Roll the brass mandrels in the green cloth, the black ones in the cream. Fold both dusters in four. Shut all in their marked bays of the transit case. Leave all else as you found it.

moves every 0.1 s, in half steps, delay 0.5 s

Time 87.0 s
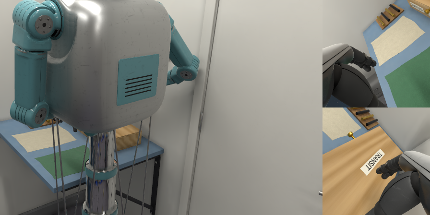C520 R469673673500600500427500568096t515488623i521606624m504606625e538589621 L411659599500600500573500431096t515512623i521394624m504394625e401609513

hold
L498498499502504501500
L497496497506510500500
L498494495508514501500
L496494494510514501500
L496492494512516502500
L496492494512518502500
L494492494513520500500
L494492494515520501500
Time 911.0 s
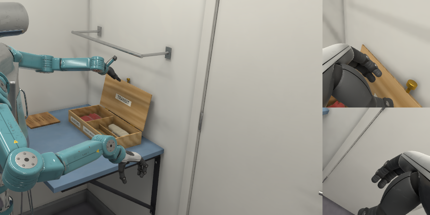C520 R488675531513599510579483559052t515513624i521580625m504580625e415628456 L452637721565566537547504412043t515482624i521424626m504424625e361617688

L502502501500498500500
L504504499500496500500
L507504498500494500500
L506504500500492500500
L508504501500492500500
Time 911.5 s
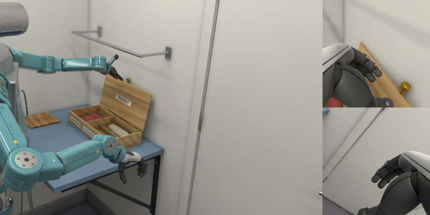C520 R487675531513599510579483559052t515513624i521580625m504580625e415628456 L454637722567564538549500413043t515482624i521424626m504424625e363617687

L510504501500492500500
L514504503500492500500
L513504505500492500500
L513504505500490500500
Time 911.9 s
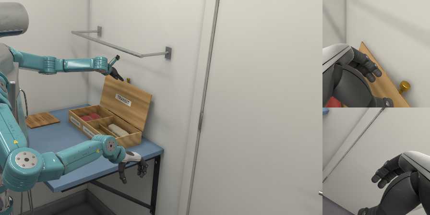C520 R488675531513599510579483559052t515513624i521580625m504580625e415628456 L455637722566564540552500415043t515482624i521424626m504424625e365618686

L514504507500490500500
L514504507500492500500
L514504507500494500500
L514502507500494500500
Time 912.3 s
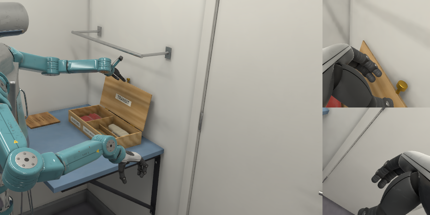C520 R487675531513599510579483559052t515513624i521580625m504580625e415628456 L457638722563564544557500418043t515482624i521424626m504424625e370618684

L516502510500494500500
L514502509500494500500
L510500508
L507500505502498501500
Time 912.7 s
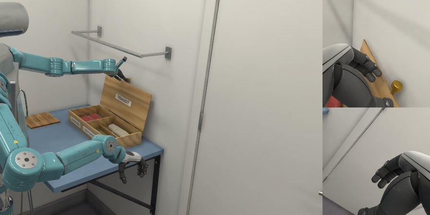C520 R488675531513599510579483559052t515513624i521580625m504580625e415628456 L460639724560564548563500422043t515482624i521424626m504424625e375618680

hold
hold
hold
L500500500
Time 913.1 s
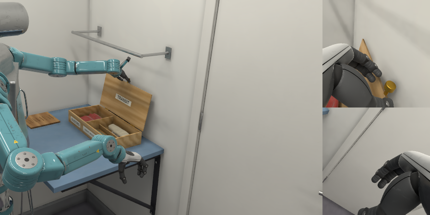C520 R488675531513599510579483559052t515513624i521580625m504580625e415628456 L463640726558564550566499425043t515482624i521424626m504424625e380617677

L504500501
L506500502
L508500503
L508498503
L507498505
hold
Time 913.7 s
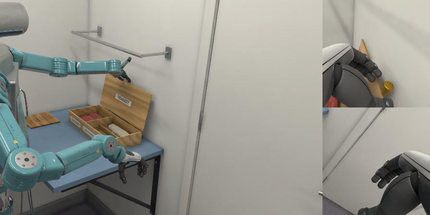C520 R487675531513599510579483559052t515513624i521580625m504580625e415628456 L464640727557564551566500425043t515482624i521424626m504424625e382616675

L502500501
hold
hold
Lt500494500i500506500m500505500
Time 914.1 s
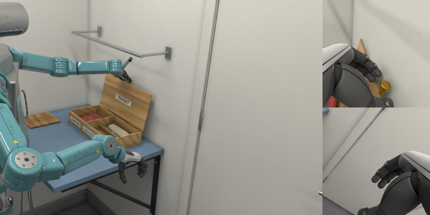C520 R488675531513599510579483559052t515513624i521580625m504580625e415628456 L465640727557564551566500425043t515482624i521424626m504424625e383615674

hold
Lm500505500
Lt500496500i500506500m500505500
Lt500496500i500506500m500505500
Li500506500m500505500
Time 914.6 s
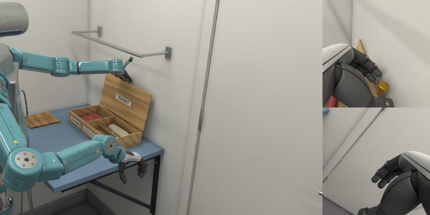C520 R488675531513599510579483559052t515513624i521580625m504580625e415628456 L466639728557564551566500425043t515482624i521424626m504424625e384615674

Lt500496500i500506500m500505500
Lt500496500i500506500m500505500
Lt500496500i500506500m500505500
Lt500496500i500501499m500505500
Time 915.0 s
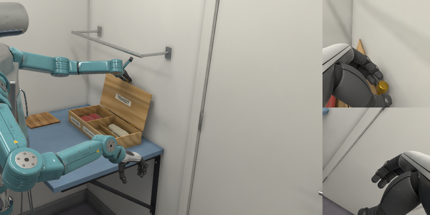C520 R488675531513599510579483559052t515513624i521580625m504580625e415628456 L466639728557564551566500425030t515476624i521432626m504430625e384615674

Lt500496500i500500499m500505500
Lt500496500m500505500
Lt500501500m500505500
Lm500505500
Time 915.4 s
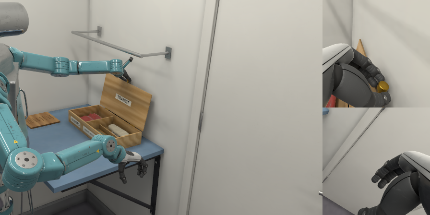C520 R487675531513599510579483559052t515513624i521580625m504580625e415628456 L466639728557564551566500425019t515472624i521438626m504437625e384615674

Lm500506500
Lt500498499m500501499
Lt500492498i499504498m500502498
Lt501491498i499505499
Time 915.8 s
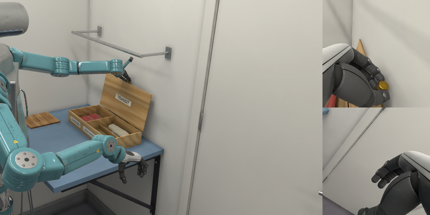C520 R488675531513599510579483559052t515513624i521580625m504580625e415628456 L466639728557564551566500425013t515468625i521437626m504442626e384615674

Lt501491498i500506498m500503498
Lt501491498i500507499
Lt501490497i500508497m501504498
hold
Lt501489497i499509497
Li499508498
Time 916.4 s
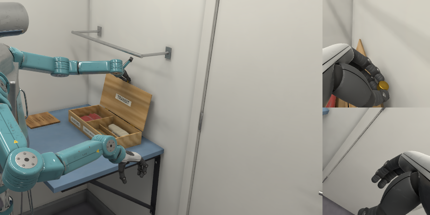C520 R488675531513599510579483559052t515513624i521580625m504580625e415628456 L466640728557564551566500425010t515467624i521438625m504445625e384615674

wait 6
L495498496498502499500
L488496492
L482494485500504500500
L478494484500506500500e470504525
L476494483500506500500e468502525
L475496481499506502500
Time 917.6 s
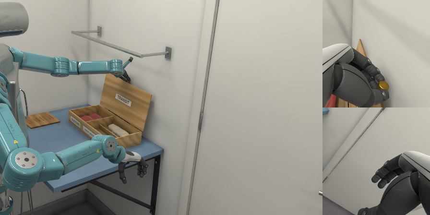C520 R488675531513599510579483559052t515513624i521580625m504580625e415628456 L466639727557564551566500425010t515466624i521438625m504445625e384615674

L473496480499506502500t501488496i500510497m500503499
L473498480499506502500t501489496m500503499
L474500483500506500500t500494498i500504499m500502500
L476502483500506500500t499508503i500496502m500499501
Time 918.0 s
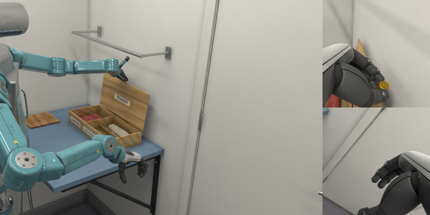C520 R488675531513599511579483559052t515513624i521580625m504580625e415628456 L462639724559564549564500423009t515467624i521438625m504446625e379617678

L485502488t499505503i500499502m500500502
Lt499503503i500500502
Li500503501
Lt500500501i500502500m500496500
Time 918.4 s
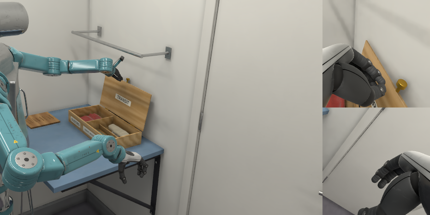C520 R487675531513599511579483559052t515513624i521580625m504580625e415628456 L456638720561565546560500420000t516457621i521446623m505449624e372618682

L502500501500498500500t500507500i500493500m500489500
L504500501500496500500t500513500i500487500m500486500
L508502503500496500500t500516500i500484500m500485500
L509502505500494500500m500488500
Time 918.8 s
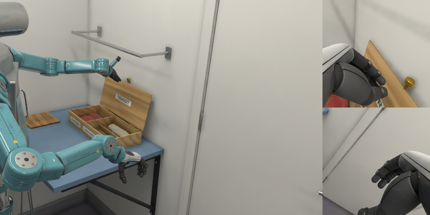C520 R487675531513599511579483559052t515513624i521580625m504580625e415628456 L454638718562565545558500419000t515461624i521444626m505449625e368619684

L509502505500494500500
L511502506500492500500
L513502507500492500500
L512502508500492500500
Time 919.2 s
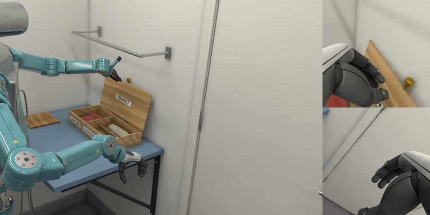C520 R487675531513599510579483559052t515513624i521580625m504580625e415628456 L454638718561565546560500420016t515469625i521437626m505438625e369619683

L514502509501492498500
L514504509501492498500
L516504510500492500500
L516502510500492500500
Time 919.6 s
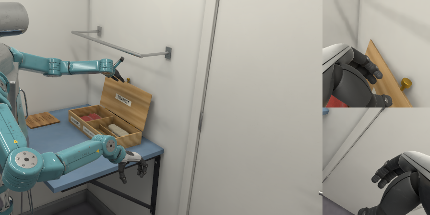C520 R487675531513599510579483559052t515513624i521580625m504580625e415628456 L456639720559565549564500423034t515478625i521429626m505429625e373619681

L515502512502492501500
L513502511502494501500
L514500509500494500500
L514502509500494500500
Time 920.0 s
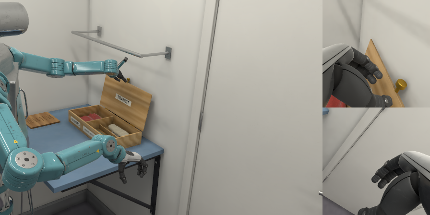C520 R487675531513599510579483559052t515513624i521580625m504580625e415628456 L459639722556564552568499427034t515478625i521429626m505428625e378618678

L514500509500496500500
L510500508500496500500
L506500506
hold
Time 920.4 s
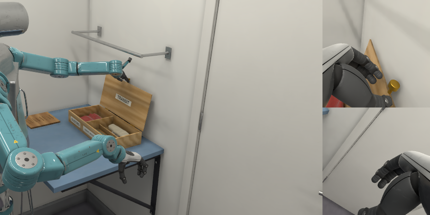C520 R488675531513599510579483559052t515513624i521580625m504580625e415628456 L462640724553564555572500431034t515478625i521429626m505428625e383616674

hold
hold
L502500501
L503500503
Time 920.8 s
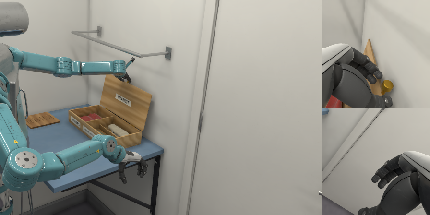C520 R488675531513599510579483559052t515513624i521580625m504580625e415628456 L465640726551565557575500433034t515478625i521429626m505428625e388614670

L505500504
L507502505
L507500505
L505500504
hold
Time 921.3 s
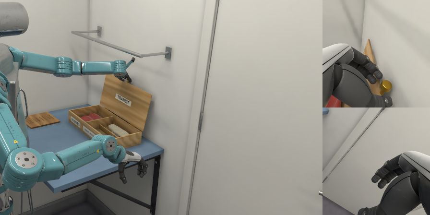C520 R487675531513599510579483559052t515513624i521580625m504580625e415628456 L465640727551564557575500434034t515478625i521429626m505428625e389614669

L501500503
Lt501500500
Lt502500500
Lt502501500i500502500
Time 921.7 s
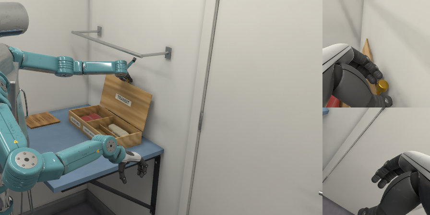C520 R488675531513599510579483559052t515513624i521580625m504580625e415628456 L466640728551564557575500434034t514478625i521429626m505428625e391612667

Li501504501
Lt503492500i501507499
Lt502494501i501508498
Li500509498
Li500508498
Li500507498
Lt502498500i500508498
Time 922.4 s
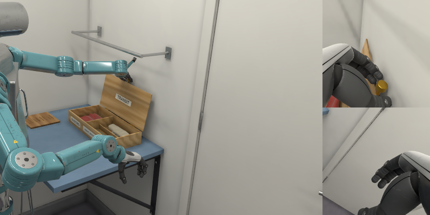C520 R487675531513599511579483559052t515513624i521580625m504580625e415628456 L467640728551564557575500433033t514478624i521431626m505428625e391612667

hold
Li499506498
hold
Lt502498500
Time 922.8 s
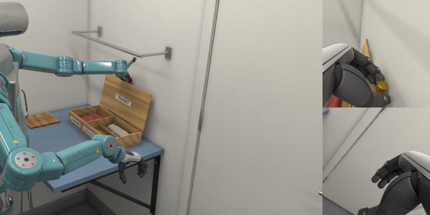C520 R487675531513599511579483559052t515513624i521580625m504580625e415628456 L466640728551564557575500433025t514473625i522438625m505428625e391612667

hold
Lt502499501
L503500497
L501500496t502500500
Lt502501500
Lt502500500
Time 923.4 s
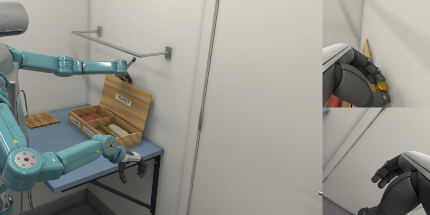C520 R487675531513599510579483559052t515513624i521580625m504580625e415628456 L466640728551564557575500434023t514472625i522440624m505428625e391612667

hold
Lt502499501
hold
hold
L503500497
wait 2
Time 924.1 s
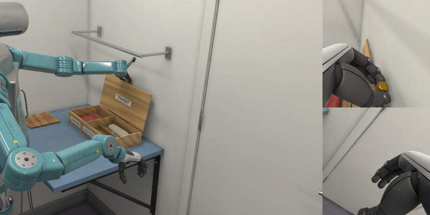C520 R487675531513599510579483559052t515513624i521580625m504580625e415628456 L466640728551564557575500434023t514472626i522440624m505428625e391612668

Lt502500501
L501500496
L500500494t502501501
L500498494
L500498494t501493499i500506498
L498500493
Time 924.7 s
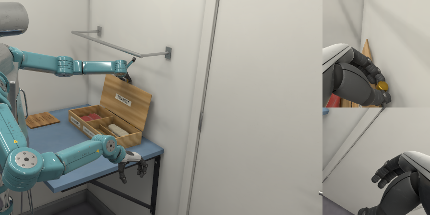C520 R487675531513599510579483559052t515513624i521580625m504580625e415628456 L466640728551564557575500434022t515471627i522440624m505428625e391612668

L498498493
L496498492
L496498492
L496498492
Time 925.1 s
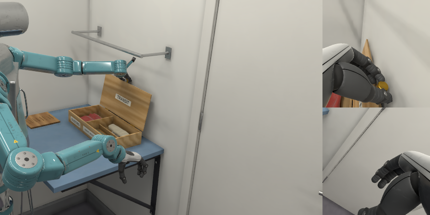C520 R487675531513599510579483559052t515513624i521580625m504580625e415628456 L465640728551564557575500434023t516472628i522440624m505428625e390613668

Lt500497500
L499500496
hold
hold
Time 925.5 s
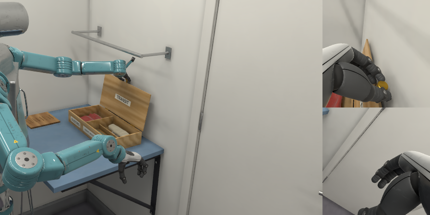C520 R487675531513599510579483559052t515513624i521580625m504580625e415628456 L465639727551564557575500434020t517469627i523440624m505428625e389614669

L498498495
L494498492
L493498489
L491498488
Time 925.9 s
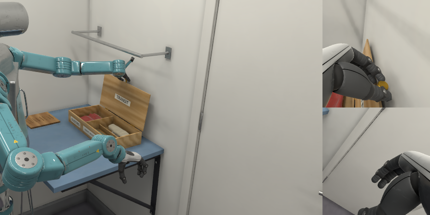C520 R487675531513599510579483559052t515513624i521580625m504580625e415628456 L464639726551564557575500434020t517469628i523440624m505428625e388614670

L489498488
L488498487
L488498487
L488498487
